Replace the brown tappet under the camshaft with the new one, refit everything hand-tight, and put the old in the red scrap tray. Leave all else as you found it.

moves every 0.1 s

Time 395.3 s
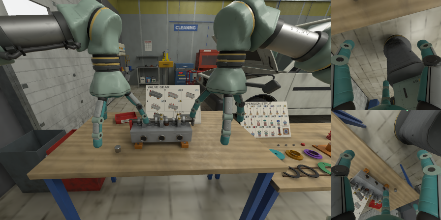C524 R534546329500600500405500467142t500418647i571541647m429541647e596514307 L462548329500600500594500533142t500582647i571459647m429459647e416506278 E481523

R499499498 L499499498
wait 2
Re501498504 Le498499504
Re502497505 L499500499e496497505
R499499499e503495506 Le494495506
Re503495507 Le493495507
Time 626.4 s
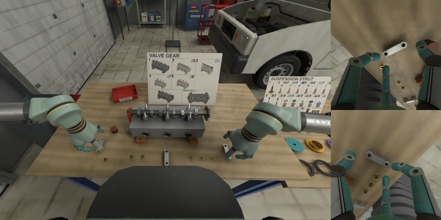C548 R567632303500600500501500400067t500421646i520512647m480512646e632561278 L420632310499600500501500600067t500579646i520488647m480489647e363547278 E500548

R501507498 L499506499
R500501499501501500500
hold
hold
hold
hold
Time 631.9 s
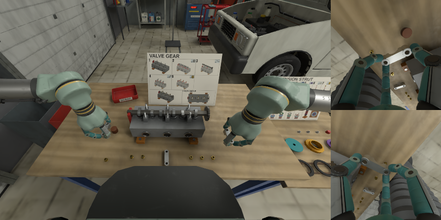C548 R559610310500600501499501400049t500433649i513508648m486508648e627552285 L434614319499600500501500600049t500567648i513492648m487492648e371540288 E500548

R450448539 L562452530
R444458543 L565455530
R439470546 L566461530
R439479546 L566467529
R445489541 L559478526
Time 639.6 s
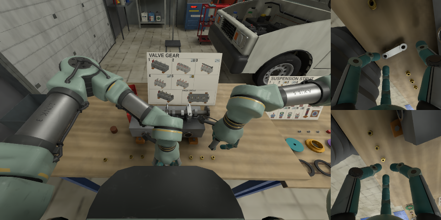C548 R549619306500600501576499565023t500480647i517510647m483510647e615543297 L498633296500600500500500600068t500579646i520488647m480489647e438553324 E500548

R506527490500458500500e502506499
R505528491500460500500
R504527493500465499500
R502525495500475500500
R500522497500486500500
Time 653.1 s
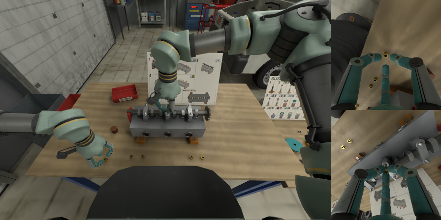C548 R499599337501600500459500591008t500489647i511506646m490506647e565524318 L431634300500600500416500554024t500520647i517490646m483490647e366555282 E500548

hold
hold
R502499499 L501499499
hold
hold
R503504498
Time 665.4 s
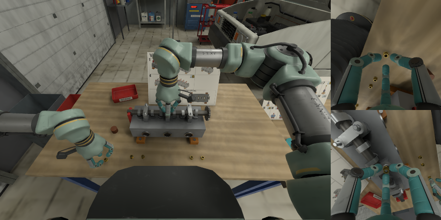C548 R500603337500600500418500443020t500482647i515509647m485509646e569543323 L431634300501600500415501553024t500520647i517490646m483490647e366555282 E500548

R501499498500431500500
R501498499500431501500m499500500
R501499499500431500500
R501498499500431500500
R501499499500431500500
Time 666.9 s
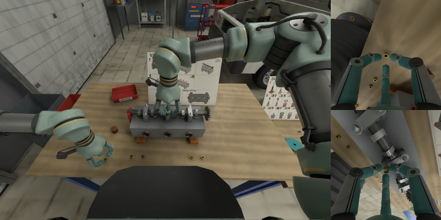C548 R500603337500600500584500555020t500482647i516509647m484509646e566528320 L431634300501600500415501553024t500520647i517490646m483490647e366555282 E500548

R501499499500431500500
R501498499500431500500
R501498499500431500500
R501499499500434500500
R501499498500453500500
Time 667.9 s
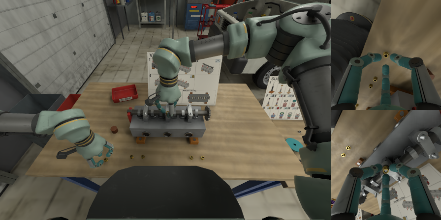C548 R499603337500600500475500597020t500482647i516509647m484509646e565525319 L431634300501600500415501553024t500520647i517490646m483490647e366555282 E500548

R501498498500493500500t500505500i495497500m504498500
R501498498500500501500t500505500m504498500
R501498499500514501500t500505500i495497500m504498500
R501499499500532500500t500505500i495497499m504498500
R501499499500545500500t500501500i498499499m501499500
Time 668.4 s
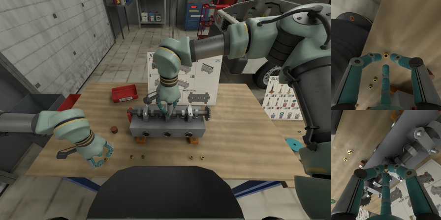C548 R499603337500600500492500600010t500487648i512506648m489507647e566526319 L431634300501600500415501553024t500520647i517490646m483490647e366555282 E500548

R501500499500556500500t500504498i493497496m505496497
R502500499500562500500t500508495i488494493m510493494
R502500499500566500500t500510494i486493492m512492492
R502499499500567500500
R501499499500567500500e502511503
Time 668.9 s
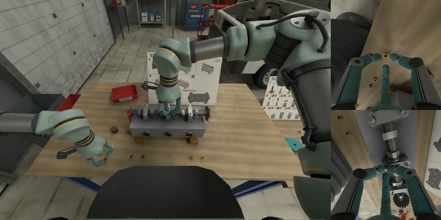C548 R500603337500600500576500565008t500488646i511506647m490506646e566528320 L431634300501600500415501553024t500520647i517490646m483490647e366555282 E500548

R501499499500567500500
R501499499500567500500m510494494
R501499499500567500500
R501499499500567500500
R501499498500567500500
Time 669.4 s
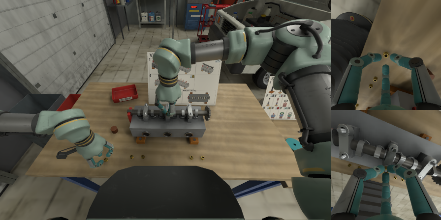C548 R499603337500600500596500471008t500488646i510506647m489506646e567532321 L431634300501600500415501553024t500520647i517490646m483490647e366555282 E500548

R501499498500567500500
R501498498500567500500
R501499499500567500500
R501499499500567500500
R501499499500567500500
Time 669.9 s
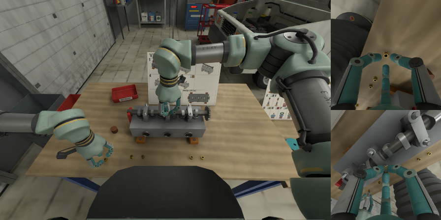C548 R499603337500600500526500404008t500488646i510506647m489506646e568536322 L431634300501600500415501553024t500520647i517490646m483490647e366555282 E500548

R501499498500567500500
R501499499500567500500
R501499499500567500500
R501499499500567500500e500517503
R501499499500567500500
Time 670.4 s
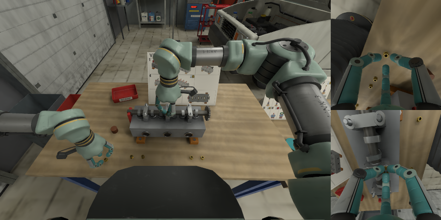C548 R499603337500600500433500426008t500488646i510506647m489506646e569541322 L431634300501600500415501553024t500520647i517490646m483490647e366555282 E500548

R501499499500567500500
R501499499500567500500
R501499499500567500500
R501499499500564500500
R501499499500545500500
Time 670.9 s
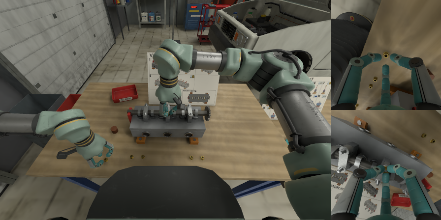C548 R499603337500600500401500515008t500488646i510506647m489506646e569548323 L431634300501600500415501553024t500520647i517490646m483490647e366555282 E500548

R501498499500523500500
R501499499500507500500
hold
hold
R501498499500497500500t500507497i490495495m508495496
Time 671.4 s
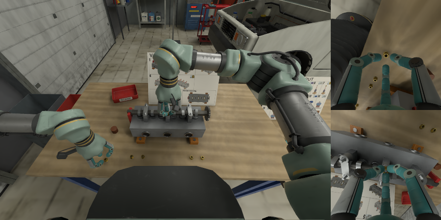C548 R499603337500600500404500527008t500488646i510506647m489506646e569549324 L431634300501600500415501553024t500520647i517490646m483490647e366555282 E500548

R501498499500493500500t500502499i497498498m503498498
R501499499500484500500t500499500i501500500m499500500
R501499499500474500500t500498500i502501500m498501500
R502499499500458500500t500497500i503501500m497502500
R502499499500444500500t500496500i503502500m497503500
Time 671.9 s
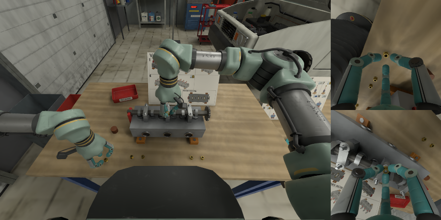C548 R499603337500600500401500490014t500485646i513507647m487507646e568547323 L431634300501600500415501553024t500520647i517490646m483490647e366555282 E500548

R501498499501435500500
R501498498500432500500t500499500m499501500
R501498498500431500500t500499500i502501500
R501499498500431500500m499500500
R501499499500431501500
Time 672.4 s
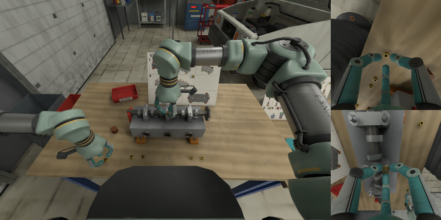C548 R499603337500600500457500410020t500482646i516509647m485509646e568540322 L431634300501600500415501553024t500520647i517490646m483490647e366555282 E500548

R501499499500431501500
R501499499500431500500
R501499499500431500500
R501498499501431500500
R501498499500431500500
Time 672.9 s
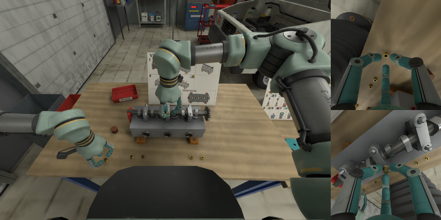C548 R499603337500600500556500417020t500482646i516509647m484509646e568535321 L431634300501600500415501553024t500520647i517490646m483490647e366555282 E500548

R501498499500431500500
R501499499500431500500
R501499498500431501500
R501499498500430501500
R501499498500430500500
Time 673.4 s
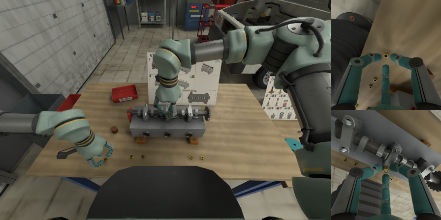C548 R499603337500600500600500506020t500482646i516509647m484509646e567531321 L431634300501600500415501553024t500520647i517490646m483490647e366555282 E500548

R501499499501431500500
R501498499500431500500
R501498499500431500500
R501499499500431500500
R502499499500431500500
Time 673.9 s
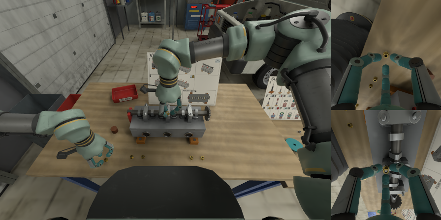C548 R499603337500600500546500589020t500482646i516509647m484509646e566527320 L431634300501600500415501553024t500520647i517490646m483490647e366555282 E500548

R502499499500431500500
R501499499500434500500
R501499499500454500500
R501499499500476500500
hold
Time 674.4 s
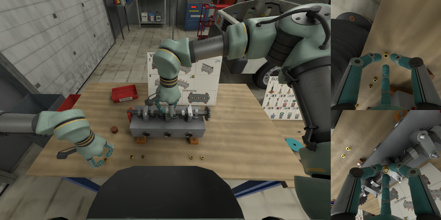C548 R500604337500600500476500597020t500482646i516509647m484509646e565526319 L431634300501600500415501553024t500520647i517490646m483490647e366555282 E500548

hold
hold
R501498499500495501500t500504500i495497499m503498500
R500498498500493501500t500505500m504498500
R501498498500501500500t500505500i495497500m504498500
R501498498500514500500t500505500i496498500m504498500
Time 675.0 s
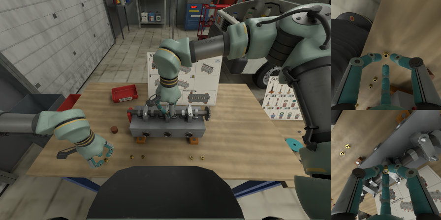C548 R499603337500600500471500596012t500486647i512507647m487507646e565526319 L431634300501600500415501553024t500520647i517490646m483490647e366555282 E500548

R501498499500532500500t500505500i499500500m504498500
R501499499500545500500t500501500i498499499m501499500
R501499499500556500500t500504497i493496496m505496496
R501500499500562500500t500507495i489494494m509494494
R501499499500565500500t500508496i488494494m510494494
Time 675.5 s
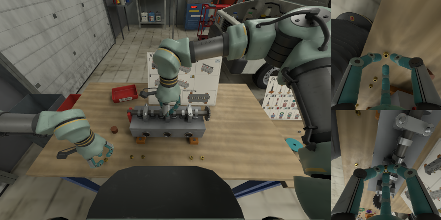C548 R499603337500600500536500593009t500488646i511506647m489507646e566527320 L431634300501600500415501553024t500520647i517490646m483490647e366555282 E500548

R501499499500567500500t500509495i488494493m510494494
R501498499500567500500i487493493m511493494e502511503
R501499499501567500500
R502499499500567500500t500509496
R501498499500567500500i488494493
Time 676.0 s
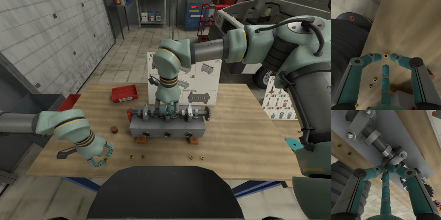C548 R499603337500600500598500520008t500488646i511506646m489506646e567530320 L431634300501600500415501553024t500520647i517490646m483490647e366555282 E500548

R501498499500567500500
R501499498500567500500
R501499498500567500500
R501499498500567500500
R501499498500567500500
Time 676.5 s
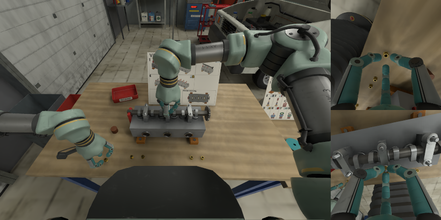C548 R499603337500600500570500428008t500488646i510506646m489506646e568534321 L431634300501600500415501553024t500520647i517490646m483490647e366555282 E500548

R501499498500567500500
R501499499500567500500
R501499499500567500500
R501499499500567500500
R501499499500567500500
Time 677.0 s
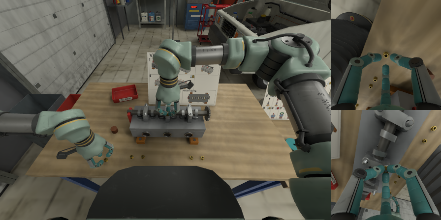C548 R499604337500600500477500403008t500488646i510506646m489506646e568539322 L431634300501600500415501553024t500520647i517490646m483490647e366555282 E500548

R501499499500567500500
R501499499500567500500
R501499499500567500500
R501499499500567500500
R501499499500567500500
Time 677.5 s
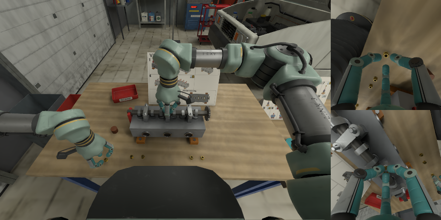C548 R499604337500600500405500468008t500488646i511506646m489506646e569544323 L431634300501600500415501553024t500520647i517490646m483490647e366555282 E500548

R501499499500563500500
R501499499500545500500
hold
hold
hold
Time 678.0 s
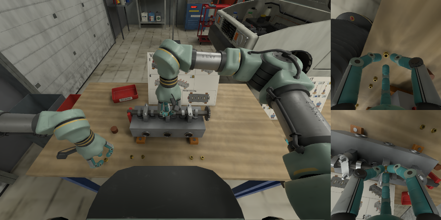C548 R499604337500600500404500527008t500488646i511506646m489506646e568548323 L431634300501600500415501553024t500520647i517490646m483490647e366555282 E500548

hold
R501498499500497500500t500507496i491495495m508495495
R501498499500493500500t500502499i497498499m503498499
R501499499500485500500t500499500i501500500m499500500
R501499499500474501500t500498500i502501500m498501500
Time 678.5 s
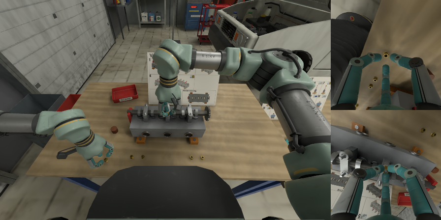C548 R499604337500600500401500516011t500487647i512506647m488506647e568547323 L431634300501600500415501553024t500520647i517490646m483490647e366555282 E500548

R501499499500458501500t500497500i503502500m497502500
R501499499500444500500t500496500i504502500m497503500
R501499498501435500500
R501498498501432500500
R501498498500431500500t500499500i501501500
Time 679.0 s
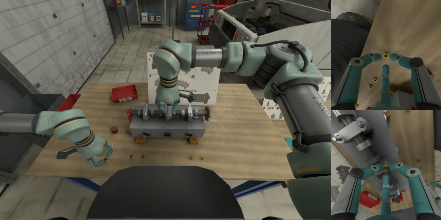C548 R499604337500600500424500435019t500482647i516509647m485509646e569542323 L431634300501600500415501553024t500520647i517490646m483490647e366555282 E500548

R501498499500431500500m499500500
R501499499500431500500
R501499499500431500500
R501499499500431500500
R502499499500431500500
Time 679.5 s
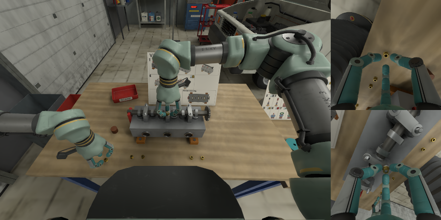C548 R499604337500600500518500402020t500482647i516509647m484509647e568536322 L431634300501600500415501553024t500520647i517490646m483490647e366555282 E500548

R501499499500431501500
R501499498500431501500
R501498498500431500500
R501498498501431500500
R501498499501430500500
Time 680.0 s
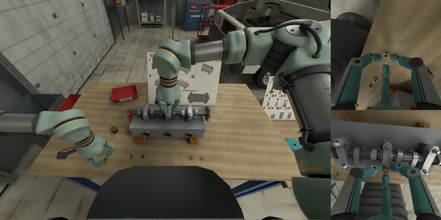C548 R499603337500600500594500465020t500482647i516509647m484509647e567532321 L431634300501600500415501553024t500520647i517490646m483490647e366555282 E500548

R501499499500430500500
R501499499500431500500
R501499499500431500500
R501499499500431500500
R501499499500431500500
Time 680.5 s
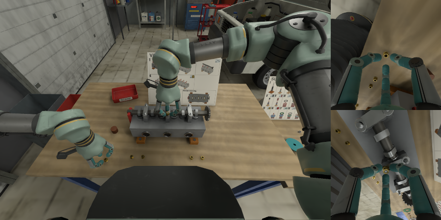C548 R499604337500600500577500563020t500482647i516509647m484509647e566528320 L431634300501600500415501553024t500520647i517490646m483490647e366555282 E500548

R502499499500431500500
R501498499500431501500
R501498499500431500500
R501499498500434500500
R501499499500453500500
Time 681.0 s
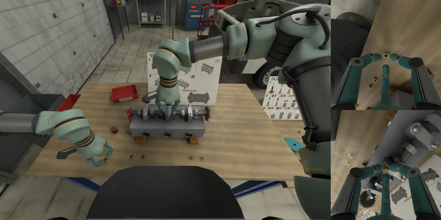C548 R499604337500600500496500600020t500482647i516509647m484509647e565526319 L431634300501600500415501553024t500520647i517490646m483490647e366555282 E500548

hold
hold
hold
hold
R501499498500495500500t500504500i496498500m504498500
R501500498500491500500t500505500i495497500
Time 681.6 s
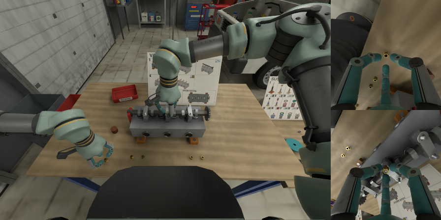C548 R499604337500600500474500597019t500483647i515509647m485509647e565525319 L431634300501600500415501553024t500520647i517490646m483490647e366555282 E500548

R501500499500499500500t500505500m504498500
R501499499500513500500t500505500i495497500m505498500
R501499499500532500500t500503500i495497500m504498500
R501499499501545500500t500504498i495497497m504497498
R501499499500555500500t500512493i485492490m514491490
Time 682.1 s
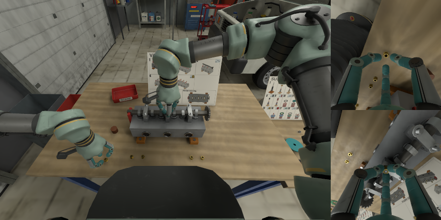C548 R499604337500600500499500600010t500487647i511506648m489507647e565526319 L431634300501600500415501553024t500520647i517490646m483490647e366555282 E500548

R501499499500559500500t500519488i476487482m523486483
R501499499500562500500t500521487i473486480m525485481
R501498499501563500500e502511503
R502498499501564500500i475486481
R502498499500564501500
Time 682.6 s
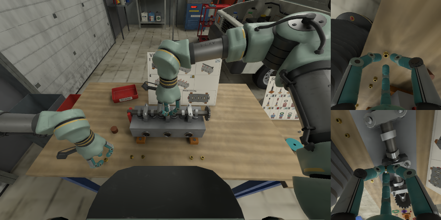C548 R499604337500600500579500562007t500489646i510505646m490506646e566529320 L431634300501600500415501553024t500520647i517490646m483490647e366555282 E500548

R502498499500564501500
R501498499500563500500
R501498499500563500500
R501498499500563500500
R501498498500564500500
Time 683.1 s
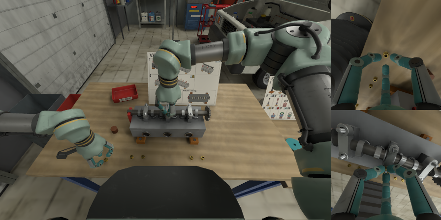C548 R499604337500600500598500481007t500489646i510505646m490506646e567533321 L431634300501600500415501553024t500520647i517490646m483490647e366555282 E500548

R501498498500564500500m523484481
R501498498500563500500
R501498498500563500500
R501498499500563500500
R501498499500564500500
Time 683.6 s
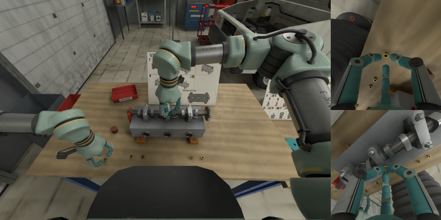C548 R499604337500600500533500405007t500489646i510505646m490506646e568536322 L431634300501600500415501553024t500520647i517490646m483490647e366555281 E500548

R501498499500564500500i474487481m523485482
R501498498500563500500
R501498498500563500500
R501499498500562500500
R501498499500558500500
